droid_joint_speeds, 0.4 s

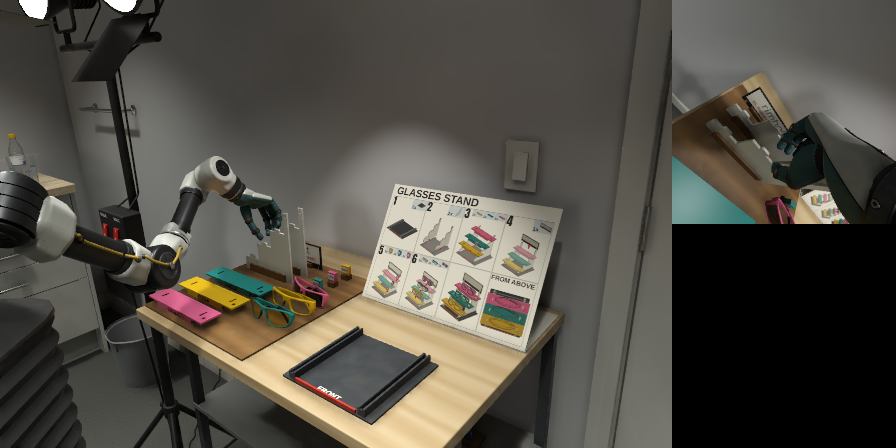R joints 47 18 75 -17 -89 12, 587 -474 135, -17 -30 -94, 85 -53 2, 21, tips 15 28 124, 21 64 125, 4 64 125, -12 64 122, -28 66 109. Torso joints 314. Base. Camera -707 -738 582, 95 5 -31, 3 -100 -5

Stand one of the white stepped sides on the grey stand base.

[-0.19, 0.06, -0.04, 0.07, 0.19, 0.10, 0.89, 0.000, 0.009, -0.001, 0.000, -0.011, -0.001, 0.000, -0.013, -0.001, 0.000, -0.019, 0.000, 0.000, -0.015, 0.000, 0.000, 0.000, 0.000, 0.000]
